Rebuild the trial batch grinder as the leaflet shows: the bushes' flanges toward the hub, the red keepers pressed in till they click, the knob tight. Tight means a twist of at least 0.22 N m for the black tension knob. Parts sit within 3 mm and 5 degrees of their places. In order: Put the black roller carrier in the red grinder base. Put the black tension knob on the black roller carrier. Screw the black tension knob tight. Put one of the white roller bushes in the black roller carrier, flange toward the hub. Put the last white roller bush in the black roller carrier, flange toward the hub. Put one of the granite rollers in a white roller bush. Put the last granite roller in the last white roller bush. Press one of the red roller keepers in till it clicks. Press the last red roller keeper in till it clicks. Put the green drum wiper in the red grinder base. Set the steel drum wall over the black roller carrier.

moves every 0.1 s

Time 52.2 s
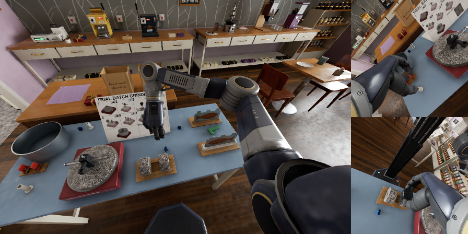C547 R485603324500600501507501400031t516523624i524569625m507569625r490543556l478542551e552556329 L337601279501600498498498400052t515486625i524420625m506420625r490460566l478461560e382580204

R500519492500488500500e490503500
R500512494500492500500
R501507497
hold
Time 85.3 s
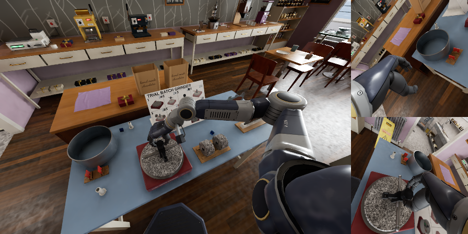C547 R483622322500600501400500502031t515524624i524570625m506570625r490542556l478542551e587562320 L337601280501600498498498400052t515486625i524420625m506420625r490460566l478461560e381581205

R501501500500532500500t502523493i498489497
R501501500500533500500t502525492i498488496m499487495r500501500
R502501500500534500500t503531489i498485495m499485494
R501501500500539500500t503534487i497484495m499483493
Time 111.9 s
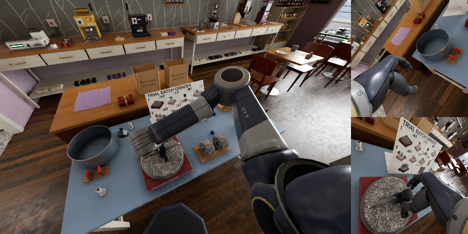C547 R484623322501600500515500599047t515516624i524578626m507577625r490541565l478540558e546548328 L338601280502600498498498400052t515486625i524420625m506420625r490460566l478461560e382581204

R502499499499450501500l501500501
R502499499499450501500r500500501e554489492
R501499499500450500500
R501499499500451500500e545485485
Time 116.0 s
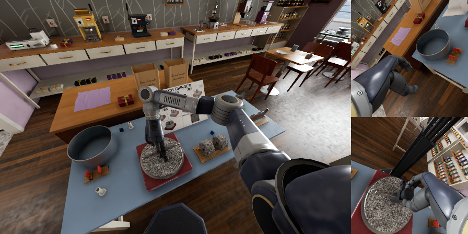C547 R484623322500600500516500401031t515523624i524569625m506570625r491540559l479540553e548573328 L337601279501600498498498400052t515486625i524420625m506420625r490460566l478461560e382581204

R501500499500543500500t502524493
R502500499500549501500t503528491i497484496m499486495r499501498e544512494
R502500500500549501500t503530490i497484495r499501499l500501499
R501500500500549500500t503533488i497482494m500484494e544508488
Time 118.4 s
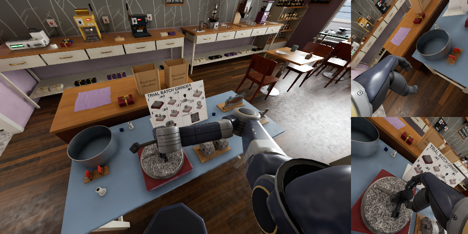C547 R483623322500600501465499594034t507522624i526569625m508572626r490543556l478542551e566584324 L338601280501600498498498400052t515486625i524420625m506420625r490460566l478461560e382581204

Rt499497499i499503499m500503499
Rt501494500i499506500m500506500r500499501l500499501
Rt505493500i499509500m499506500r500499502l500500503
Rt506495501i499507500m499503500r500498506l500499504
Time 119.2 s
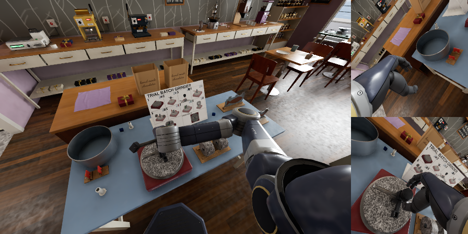C547 R483622322500600500465500594049t514515624i524578625m506579625r490540565l479539558e566584324 L338601280501600498498498400052t515486625i524420625m506420625r490460566l478461560e382581205

R505487500r500500501l500500502 L515506514500502502500
R513481501500499500500l500500501 L524511524501504504500
R524480504500498500500t501501500 L531514531501505505500i500501500m500501500e502513507
R537486507500497500500e542493488 L535515534501505505500e501512509
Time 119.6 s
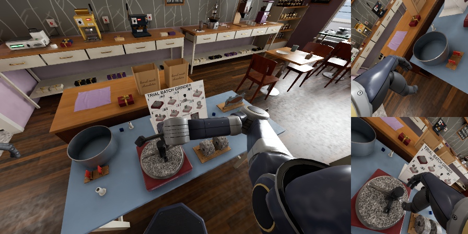C547 R491615323500600501463499593049t515515624i524578625m506579625r490540566l478539559e572581323 L348607292495600499491499400051t515486625i524420625m506420625r490460566l478461560e383585207

R546492508500496500500t501500500e555496478 L536516535501506505500t500498500l501500499e501512513
R549496508500496500500e558500469 L536516536501506505500t500499500e501512516
R548498508500497500500e556502461 L535516536502506505500t500498500i500501500m500501500e500511517
R548499508499497500500e553502455 L534517536502506505500t499500500e500510519
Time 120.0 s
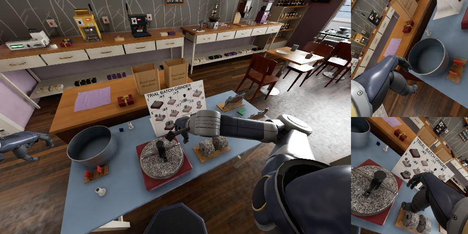C547 R511613328500600501458500591049t515515625i524578625m506579625r490540566l478539559e596581310 L363615308488599501482499402049t515485625i524421625m506421625r490460566l479461559e382591213

R548499509499497500500e548502449 L534517535502505505500e500509521
R548499509500497500500e541502445 L535517535502505505500e500508523
R548500509e534503444 L535516535502506505500t500499500i500501500m500501500
R548500509500498500500e526503445 L535517536502506505500
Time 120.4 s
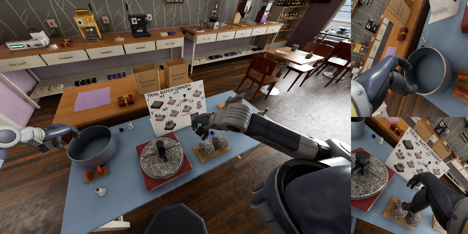C547 R532613332500600500455500589049t515515625i524578625m506579625r490540566l478539559e615582286 L377622325480598505474499403048t515485625i524422625m506422625r490460566l479461559e382594223

R548500509500497500500i500501500e520500447 L534517536502506506500t500498500
R548499508500497500500 L534517535503506506500t500499500
R549499508500498500500 L534517535503506505500i500501500m500501500
R548500509500498500500 L534517535503506505500
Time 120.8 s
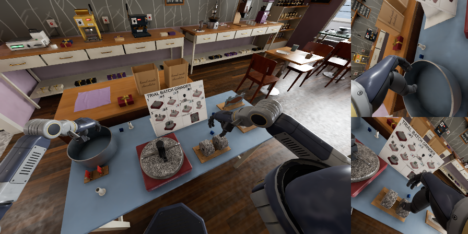C547 R553613337500600500452500587049t515515625i524579625m506579625r490540566l478539559e622582264 L392630342473596510465500406046t515484625i524423625m506423625r490460566l479461559e383597236

R547500509500497499500t500499500m500501500 L534517535503507505500
R545500508500496499500e502498478 L534517535504507505500
R540500507500496500500e501498484 L534517535504506506500t500499500i500501500m500501500
R528499504500497500500e500499493 L534517534503506506500
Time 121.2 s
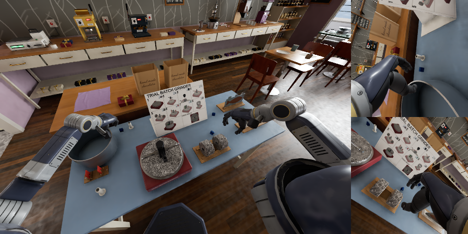C547 R572613340500600500447500585050t515514624i524579625m506579625r490540566l478539559e622582254 L406638358466593517456500410045t515483625i524423625m506423625r490460566l479461559e388599251

R516499502500498500500e500500497 L534517534503507505500t500498500
R507500500 L533517535504507505500t500499500
L531518534504506505500i500501500m500501500
L527519532503506505500e521498532
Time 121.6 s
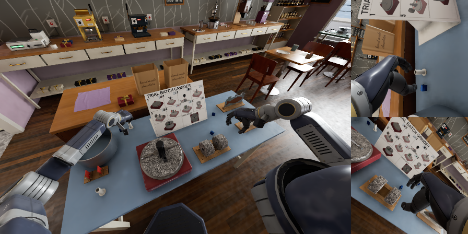C547 R574614341500600500446500584050t515514624i524579625m506579625r490540566l478539559e622583252 L421647374461589524447500415043t515482625i524424625m506424625r490460566l479461559e396599266

R499499499 L519519527503506504500e518497526
L506517516503504503500
L496513506502502502500
hold
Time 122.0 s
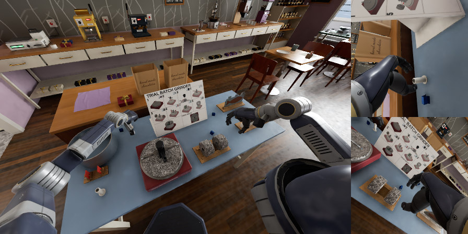C547 R574613341500600500446500584050t515514624i524579625m506579625r490540566l478539559e622582252 L423653381459587528443499418043t515482625i523425625m506425625r490460566l479461559e401599273

hold
hold
L499500499
hold
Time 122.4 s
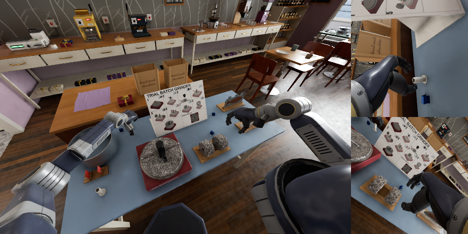C547 R574613341500600500446500584050t515514624i524579625m506579625r490540566l478539559e622582253 L423653381459587528443500418043t515482625i523425625m506425625r490460566l479461559e401599273

hold
L499499499
R498499499 L498499499
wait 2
R500499498
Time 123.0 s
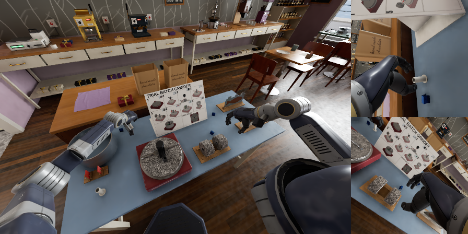C547 R574613341500600500446500584050t515514624i524579625m506579625r490540566l478539559e622582253 L422653381459587529443500418043t515482625i523425625m506425625r490460566l479461559e401599273

L500500499
L498504499
L496508500
L494512502
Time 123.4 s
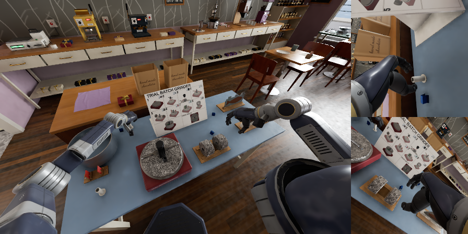C547 R574613341500600500446500584050t515514624i524579625m506579625r490540566l478539559e622582253 L422655381459587528443500418043t515482625i523425625m506425625r490460566l479461559e401600273

L492515504
L493514504
L495511502
L497506500
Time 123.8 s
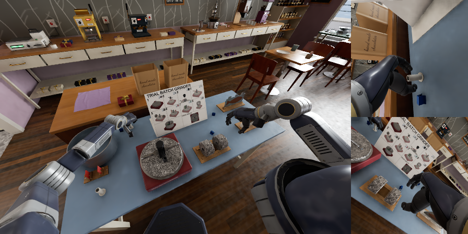C547 R574613341500600500446500584050t515514624i524579625m506579625r490540566l478539559e622582252 L419661383459587528443500418043t515482625i523425625m506425625r490460566l479461559e404601274

hold
hold
Lt500497500i500502500m500503500
Lt500495500i500504500m500505500
Lt500495500i500504500m500505500
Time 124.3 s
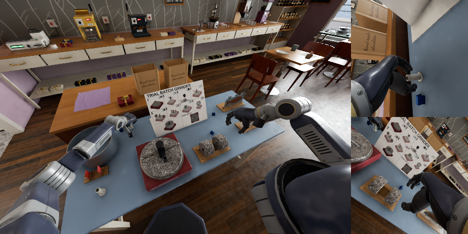C547 R574613341500600500446500584050t515514624i524579625m506579625r490540566l478539559e622582253 L419662383459587529443500418038t515480625i523427625m506427625r490460566l479461559e404601275

Lt500495500i500504500m500505500
L499499499t500495500i500504500m500505500
Lt500495500i500504500m500505500
Lt500495500i500504500m500505500
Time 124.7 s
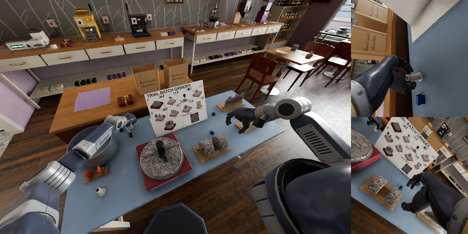C547 R574613341500600500446500584050t515514624i524579625m506579625r490540566l478539559e622582253 L418662383459587528443500418026t515474625i523432625m506434625r490460566l479461559e404601275

Lt500495500i500504500m500505500
Lt500495500i500504500m500505500
Lt500495500i500504500m500505500
Lt500499500i500504500m500501500
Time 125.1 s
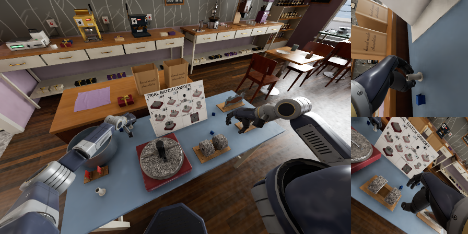C547 R574613341500600500446500584050t515514624i524579625m506579625r490540566l478539559e622582253 L418662383459587529443500418016t515469625i523437625m506439626r490460566l479461559e404601275

Li500504500
Li500505500
Lt500497499i500501500m500502499
Lt500492498i500501499m500504499r500500499
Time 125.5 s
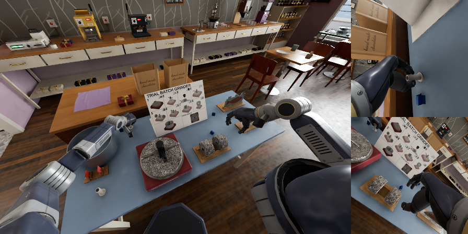C547 R574613341500600500446500584050t515514624i524579625m506579625r490540566l478539559e622582253 L418662383459587529443500418015t515470625i524440626m506439626r490460566l479461559e404601275

Lt501488497i499502499m500505498r501500497l500500497
Li499503499l501500497
Lt500493498m500504498r500500497
Lr500500497l501500497
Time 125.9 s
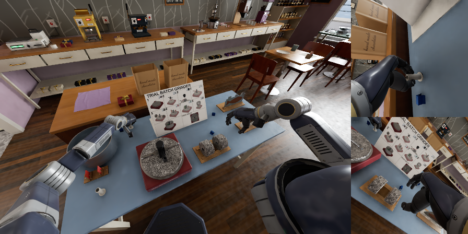C547 R574613341500600500446500584050t515514624i524579625m506579625r490540566l478539559e622582253 L418662383459587529443500418013t515468625i523439625m506439626r490460562l479461556e404601275

hold
Lr500499497l500499498
hold
L500495499
L501490499500500499500t501493498r499499499l500499499
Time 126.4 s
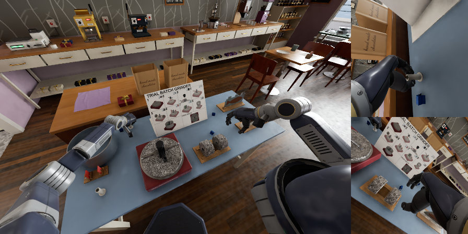C547 R574613341500600500446500584050t515514624i524579625m506579625r490540566l478539559e622582253 L419661383459587528443500418014t515468624i523439625m506440625r490459559l479460554e404600275

L506481495499498496500
L514473490497496493500e492493498
L522471485495494489500
L528474482493493486500t500492498
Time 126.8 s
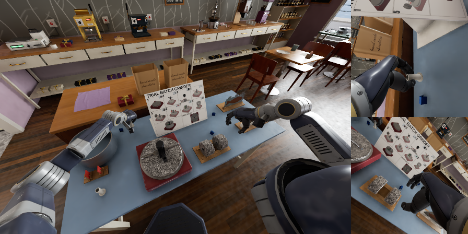C547 R574613341500600500446500584050t515514624i524579625m506579625r490540566l478539559e622582253 L425651379467592523448502415013t516468624i523439625m506440625r490459559l479459553e401598273

L530477480492492485500t500491498i500504499r500499499
L531477480492492485500m500505499l500500499
L531477480492492485500r500499498
L530477480493492484500m499505498r500499498l500499498e500499501
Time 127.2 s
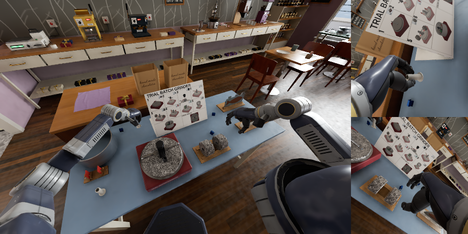C547 R574613341500600500446500584050t515514624i524579625m506579625r490540566l478539559e622582253 L439641371487599509459503409013t515468625i524440625m507440626r490458558l478459552e400599273

L530478480493492484500
L529478480493492484500
L529479480494492484500t501492498
L528479480495492484500t501493498i499503499m500503499l501500501
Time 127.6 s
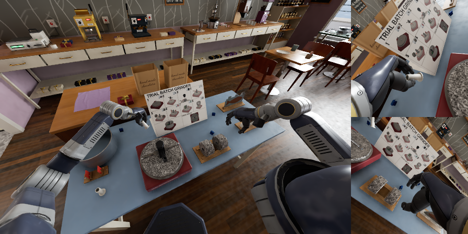C547 R574613341500600500446500584050t515514624i524579625m506579625r490540566l478539559e622582253 L454632362511599500472503404013t515468625i524440625m506440625r490457556l478458551e401601272

L527479480496493483500r500500501l501501501
L527480480497493483500t500493498l501501502
L527481480498492483500r500501501e503512491
L526481481499492483500
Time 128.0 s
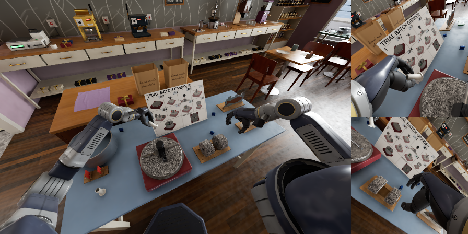C547 R574613341500600500446500584050t515514624i524579625m506579625r490540566l478539559e622582253 L467623354536593499484505401013t515468625i524439625m506440626r490458557l479459553e403606268

L526481481499493483500
L526482481499493483500
L526482480499492483500
L526482480499492483500
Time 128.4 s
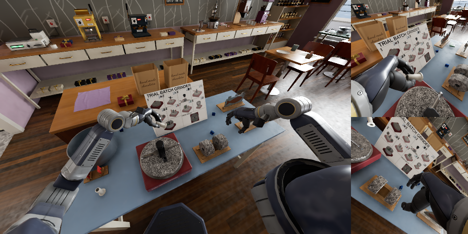C547 R574613341500600500446500584050t515514624i524579625m506579625r490540566l478539559e622582253 L480614346559581503498506400013t515468625i524439625m506440626r490458558l479459553e407613263

L526482480499493483500
L526482481499493482500
L526483481499492482500
L527483480499492483500e521517485
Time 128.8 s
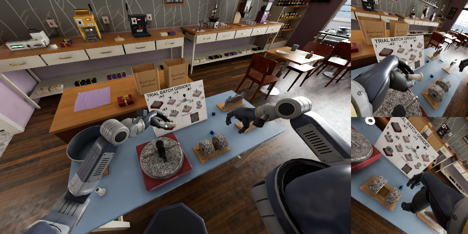C547 R574613341500600500446500584050t515514624i524579625m506579625r490540566l478539559e622582253 L493606338578562511511503401013t515468625i524439625m506440626r490458558l479459553e416622257

L524488481500493484500e522517480
L521495484500493484500
L513505489500495488500
R499499499 L504513495501497492500
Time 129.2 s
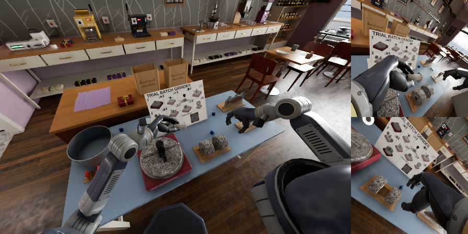C547 R574613341500600500446500584050t515514624i524579625m506579625r490540566l478539559e622582253 L502603332588544519521500402013t515468625i524439625m506440626r490458558l479459553e427630246

L499511499501498496500
hold
hold
hold
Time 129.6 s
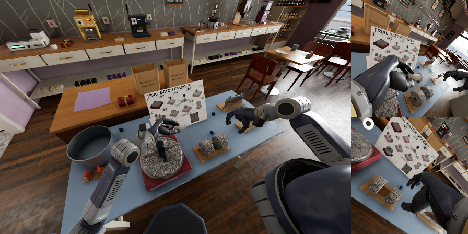C547 R574613341500600500446500584050t515514624i524579625m506579625r490540566l478539559e622582253 L502606333589541521523500403013t515468625i524439625m506440626r490458558l479459553e430632241

hold
B497505504
B490516513
B481528523
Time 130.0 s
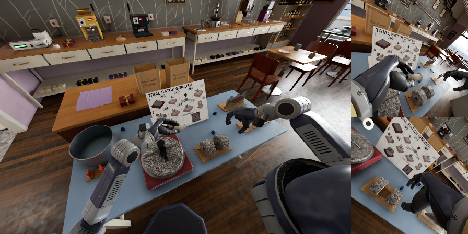C547 R573614340499600499446500584050t515514624i524579625m506579625r490540566l478539559e620582251 L502606332589541520523499403013t515468625i524439625m506440626r490458558l479459553e428632239

B474538532
B470545537
R498498497501500499500 B468548539
B469546538
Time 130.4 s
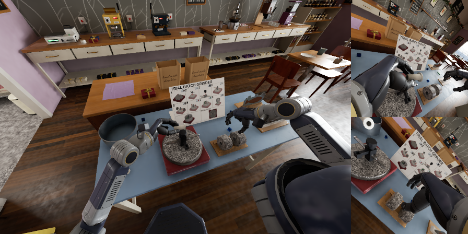C547 R574613341500600500446500584050t515514624i524579625m506579625r490540566l478539559e623582253 L502606332589540521523500403013t515468625i524439625m506440626r490458558l479459553e431632240

B473540534
B479531527
B486520518
B494509507
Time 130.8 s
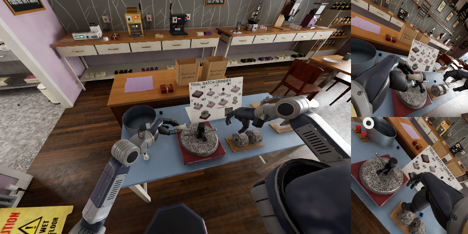C547 R574613342501600501446500584050t515514624i524579625m506579625r490540566l478539559e624582254 L503606333589540521523500403013t515468625i524439625m506440626r490458558l479459553e432632242

hold
hold
hold
L498499497
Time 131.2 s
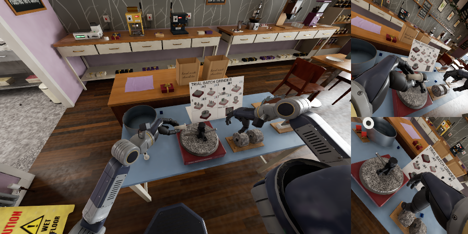C547 R574614341500600500446500584050t515514624i524579625m506579625r490540566l478539559e621582252 L502606333589541521523499403013t515468625i524439625m506440626r490458558l479459553e430632240

hold
hold
hold
hold
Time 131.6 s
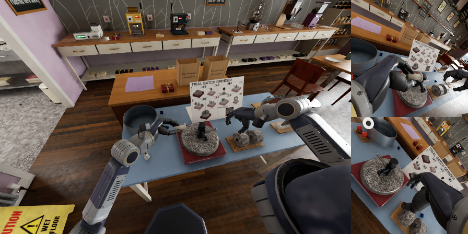C547 R574613341500600500446500584050t515514624i524579625m506579625r490540566l478539559e622582253 L502606333589541521523500403013t515468625i524439625m506440626r490458558l479459553e431632241

hold
L497506500
L494514502
L491525506
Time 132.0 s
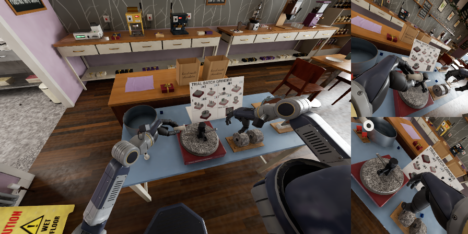C547 R574613341500600500446500584050t515514624i524579625m506579625r490540566l478539559e622582253 L501609333589541521523499403013t515468625i524439625m506440626r490458558l479459553e432633238

L488536510
L486542512
L487543512t499493498i499504498m500504498
L493541512t499492498
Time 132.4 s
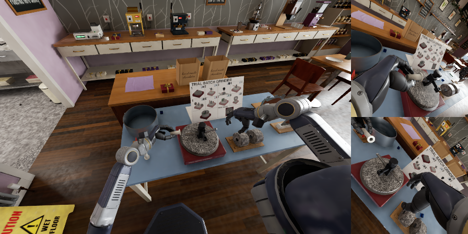C547 R574613341500600500446500584050t515514624i524579625m506579625r490540566l478539559e622582253 L496627339589540520523499403013t515468625i523440625m506440626r490458558l479459553e438634231

L501537510t500491498i499505499m500505498r500499499l500499499e495499502
L508525506
L510512503
L507504500t501492498i500503499m500504499r500500499l500500499
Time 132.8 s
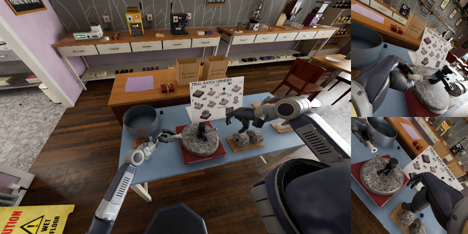C547 R574613341500600500446500584050t515514624i524579625m506579625r490540566l478539559e622582253 L499638342589541520523500403013t514468625i523440625m506440625r490457557l478458552e436634232

L502501499t501493499m500503499
Lt501493498r500500501l500501501
hold
hold
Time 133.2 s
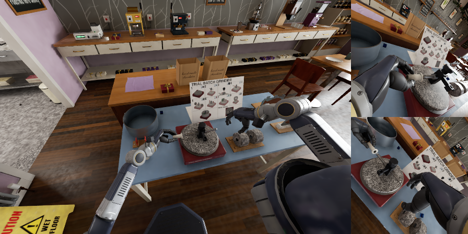C547 R574613341500600500446500584050t515514624i524579625m506579625r490540566l478539559e622582253 L499639342589541521523500403013t515468625i524440625m506440626r490457557l478459552e436634233

L501499499500500501500
L503499500500499502500
L507499501500499503500
L510499501500499502500
